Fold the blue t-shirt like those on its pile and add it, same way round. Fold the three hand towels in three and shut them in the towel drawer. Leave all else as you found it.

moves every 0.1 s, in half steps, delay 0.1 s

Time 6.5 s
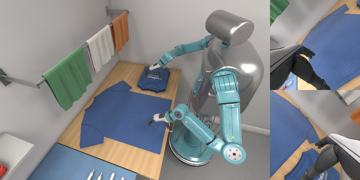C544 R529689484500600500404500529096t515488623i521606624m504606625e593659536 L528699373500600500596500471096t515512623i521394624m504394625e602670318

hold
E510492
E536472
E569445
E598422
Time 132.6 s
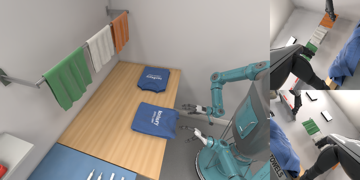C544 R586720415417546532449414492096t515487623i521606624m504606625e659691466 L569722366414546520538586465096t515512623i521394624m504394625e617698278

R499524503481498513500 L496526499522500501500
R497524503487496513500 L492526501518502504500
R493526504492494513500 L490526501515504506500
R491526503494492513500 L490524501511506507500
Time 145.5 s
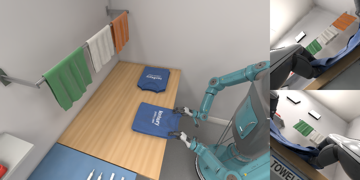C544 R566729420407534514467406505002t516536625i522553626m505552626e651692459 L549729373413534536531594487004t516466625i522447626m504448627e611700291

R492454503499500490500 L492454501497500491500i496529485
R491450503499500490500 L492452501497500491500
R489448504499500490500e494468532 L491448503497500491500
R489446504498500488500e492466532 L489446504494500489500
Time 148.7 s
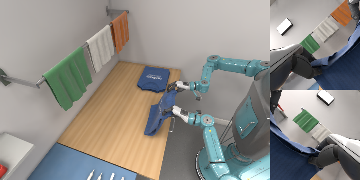C544 R550672425428569513433427513001t516535625i522552626m505552626e640654478 L536672377432567530562574473004t515467625i522449626m504449626e587673284

R496448501499502492500 L491446503497502492500
R498450501499504492500 L491450503497502492500e479462507
R500452500499506492500 L486452503498504494500
R503452495497506492500 L484452501499506496500
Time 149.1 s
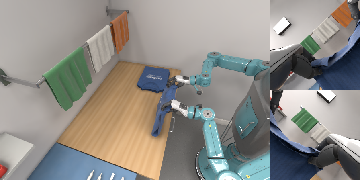C544 R549661425433573514429432515001t516535625i522552626m505552626e638646477 L534661378436571529565570470004t515468625i522449626m504449626e583666286

R509452489497508492500 L482454502499510496500
R515454482498508494500e477464480 L482454502497512497500
R523456473500508494500 L479458501497514497500
R526462470500510494500 L477462501499514498500
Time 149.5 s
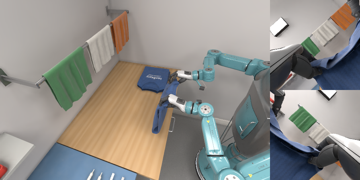C544 R551652423437576516426435519001t516535625i522552626m505552626e635641475 L530652378440573532564568465004t516468625i522449626m504449626e581660285

R525470468499510496500 L477470501499514498500
R523480469499510496500 L479480501499514498500
R520490472499508496500 L482488502499512498500
R517494475499508496500 L484494503500512500500
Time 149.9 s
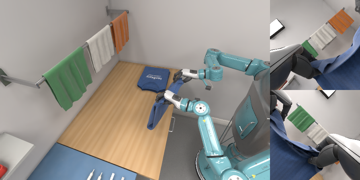C544 R557646416442579520426438525001t516535625i522552626m505552626e628636467 L525646379445575538561567457004t516468625i522449626m504449626e580655284

R513496477499508496500 L486498503500514500500
R513496477499508498500 L486498503502512499500e502486489
R511498477499506498500 L486498503502512499500e501486491
R512500479499506498500 L488498502500512500500
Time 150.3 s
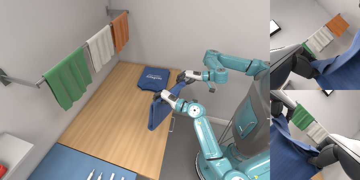C544 R561645410444580522426440530002t516535625i522552626m505552626e624635462 L522645380449574543557567452004t516468625i522449626m504449626e580652282

R508500480499506498500 L488500502500510500500
R506498481499504498500 L490498501500508500500
R507498483499504498500 L492498501500508500500
R506500487499504498500 L494500500501506502500
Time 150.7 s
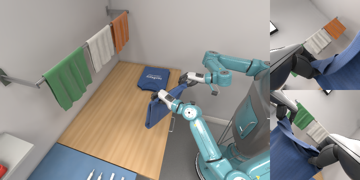C544 R562645406446581524426441533002t516535625i522552626m505552626e621634457 L520645380453575547553567448004t516468625i522449626m504450626e580651281

R504500492 L496500501
L498500501500502500500
hold
hold
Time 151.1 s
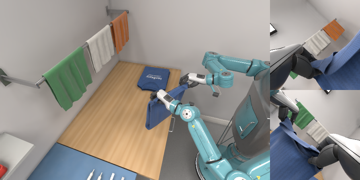C544 R563645405447581525426441534002t516535625i522552626m505552626e621634455 L519645381453574548551567447004t517468625i522449626m504450626e580651281

hold
hold
B502500497
B508501490
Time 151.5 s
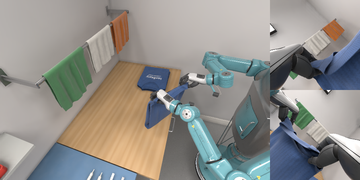C544 R563645405447581524426441534002t516535625i522552626m505552626e621634455 L519645381453574548551567447004t517468625i522449626m504450626e580651281

B516503479
B524504467
B531505457
B538506449
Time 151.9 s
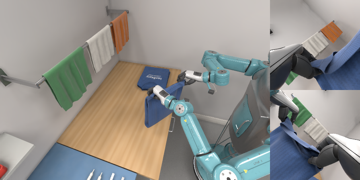C544 R559645416449581529429441540002t516535625i522552626m505552626e620634463 L513645395457574552547567443004t517468625i522449626m504450626e563651294

B544507441
B549507434
B552506429
B554506426
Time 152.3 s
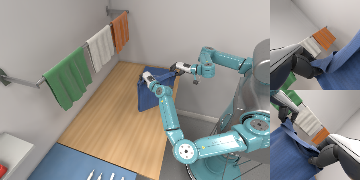C544 R552645444455581538438441552002t515535625i522552626m505552626e622634480 L503645432468574559535567435004t517468625i522449626m504450626e531651325

B555507424
B556507424
B555507426
B552507429
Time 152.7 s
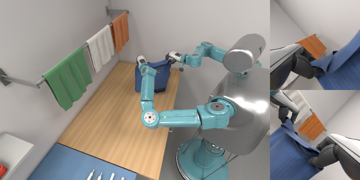C544 R551645475464581546450441564002t515535625i522552626m505552626e626634493 L501645474481574564521567429004t518468625i522449626m504450626e509651357

B548506434
B543506440
B537505448
B531505457
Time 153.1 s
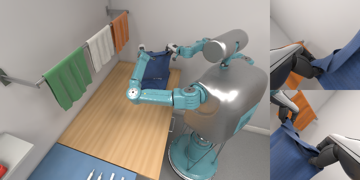C544 R557645506474581552465442573001t515535625i522551626m505552626e633634508 L507645515495574567506567426003t518468625i522449626m504451626e491650399

B524504468
B516503478
B508501489
hold
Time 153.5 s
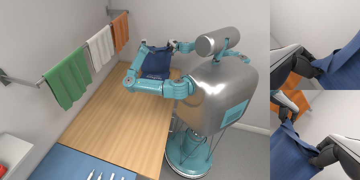C544 R562645522480581555473442577001t515535625i522551626m505552626e639634516 L514645536502574567498567426003t519468625i522449626m504451626e485651423

hold
hold
hold
hold
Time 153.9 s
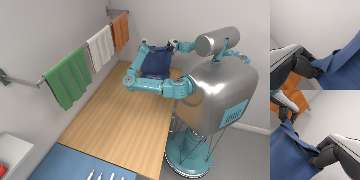C544 R562645522480581555473441576001t515535625i522551626m505552626e639634516 L514645536502574567498567426003t519468625i522449626m504451626e486651423

hold
hold
hold
hold
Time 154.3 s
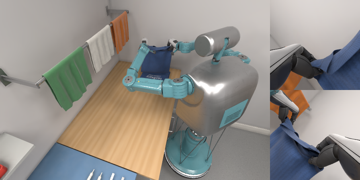C544 R562645522480581555473441576001t515535625i522551626m505552626e639634516 L514645536502574567498567426003t519468625i522449626m504451626e485651423

hold
hold
hold
hold
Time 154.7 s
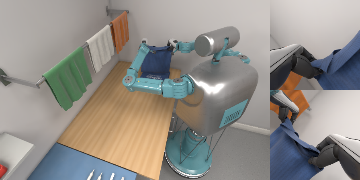C544 R562645522480581555473441576001t515535625i522551626m505552626e639634516 L514645536502574567498567426003t519468625i522449626m504451626e485651423

hold
hold
hold
hold
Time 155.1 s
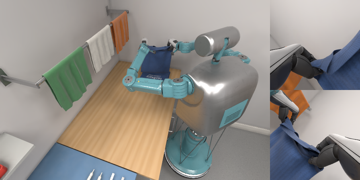C544 R562645522480581555473441576001t515535625i522551626m505552626e639634516 L514645536502574567498567426003t519468625i522449626m504451626e485651423

hold
hold
hold
hold
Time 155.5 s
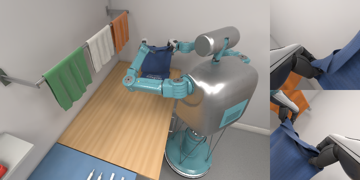C544 R562645522480581555473441576001t515535625i522551626m505552626e639634516 L514645536502574567498567426003t519468625i522449626m504451626e485651423

hold
hold
hold
hold
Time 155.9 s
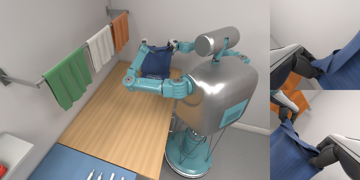C544 R562645522480581555473441576001t515535625i522551626m505552626e639634516 L514645536502574567498567426003t519468625i522449626m504451626e485651423

hold
hold
hold
R501500507 L503500508
R504500515 L503500517
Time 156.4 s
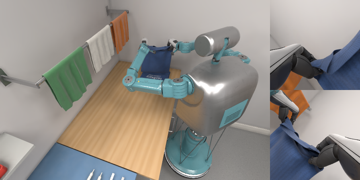C544 R562645522480581555473441576001t515535625i522551626m505552626e639634516 L514645536502574567498567426003t519468625i522449626m504451626e485651423

R505500522 L504500524
R504500524 L506500525
R504500524 L507498528502498501500
R506500525500502500500 L506498529
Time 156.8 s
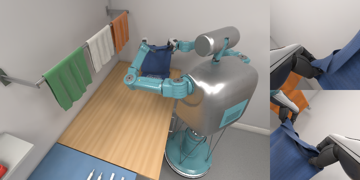C544 R563645527481581555473442577001t515535625i522551626m505552626e642635517 L516645541502574567498567426003t519468625i522449626m504451626e488651429

R504500529 L505500531
R504500529 L505502531
R506500529 L506502534502498501500
R507500532 L508500535
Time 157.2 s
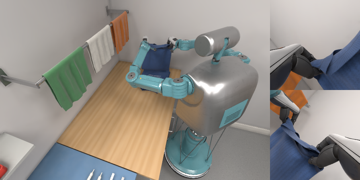C544 R564645533481581555474442577001t514535625i522551626m505552626e646636518 L517645548501574568498568426003t519468625i522449626m504451626e492650434

R505500531500502500500 L508500535
R506502529 L508500535
R508502530e516496503 L508502535503498499500
R508502530 L508502535
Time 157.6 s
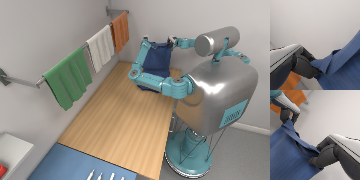C544 R565645539482581555474442577001t514535625i522551626m505552626e648636518 L518645555501573568498568427003t519468625i522449626m504451626e495650439

R508500530 L508502535
R506502529500502500500 L507500532502498501500
R507502528 L508502530
R507504528 L508504530
